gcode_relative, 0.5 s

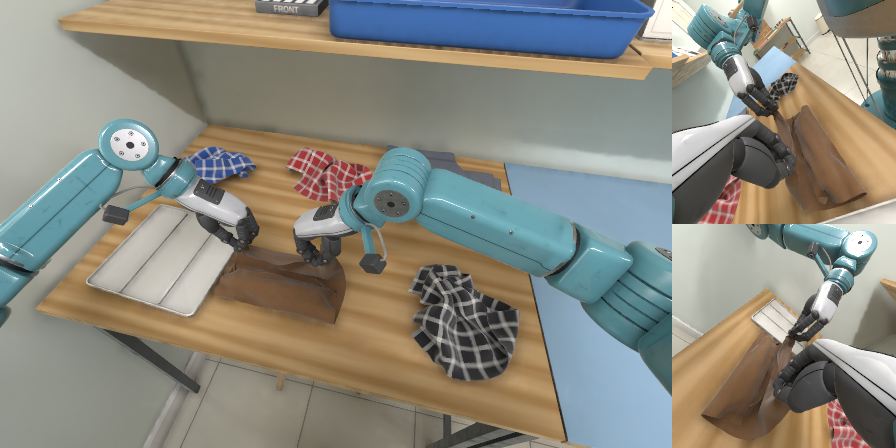R 448 84 890, 0 0 -100, 25 97 0, 0, tips 15 46 121, 21 54 124, 4 56 124. L 462 243 888, 1 1 -100, -9 100 1, 0, tips 13 -47 121, 22 -51 123, 4 -54 124. Base. Head 9 49. Camera 159 12 1323, 65 10 -75, 15 -99 0

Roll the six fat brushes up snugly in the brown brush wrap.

T1 G91 G1 X-25.6 Y-28.4 Z0.2 A0.1 B0.1 C-3.0 S0.0
T2 G91 G1 X-17.9 Y-28.9 Z-0.4 A-0.4 B0.2 C-3.2 S0.0
M100 (base) 30.7 5.7 3.2
